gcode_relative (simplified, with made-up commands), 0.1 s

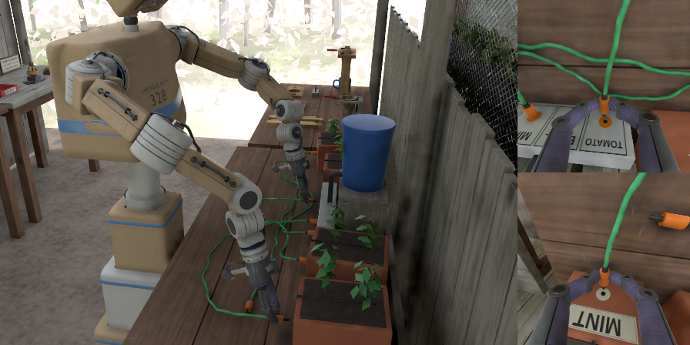R 472 -405 56, 31 -15 -94, -1 99 -16, 9, tips 0 -12 145, 0 14 146. L 493 205 45, 29 -9 -95, -3 99 -10, 9, tips 0 14 146, 0 -12 146. Base. Camera 588 -1269 809, -16 90 -41, 98 17 0

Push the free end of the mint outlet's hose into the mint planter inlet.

T1 G91 G1 X4.1 Y0.1 Z0.3 A0.1 B-0.1 C0.2 S0.0
T2 G91 G1 X3.6 Y0.3 Z0.2 A0.0 B-0.2 C0.6 S0.0
